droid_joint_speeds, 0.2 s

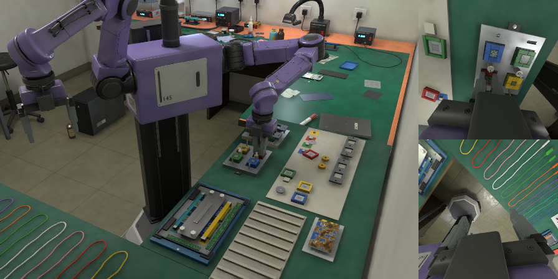R joints 165 -15 -51 105 49 -93 -26, 365 -459 1090, 0 0 -100, 0 -100 0, 94. L joints 108 56 68 130 -59 -94 43, 382 170 842, 0 0 -100, -83 -55 0, 16. Torso joints 655. Base. Camera 1260 -489 1563, -75 40 -53, 47 88 -1

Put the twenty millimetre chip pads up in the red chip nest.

[0.00, 0.00, 0.00, 0.00, 0.00, 0.00, 0.00, 0.00, 0.26, 0.01, 0.08, -0.06, 0.39, -0.20, -0.02, 0.46, 0.000, 0.000, 0.000, 0.00]
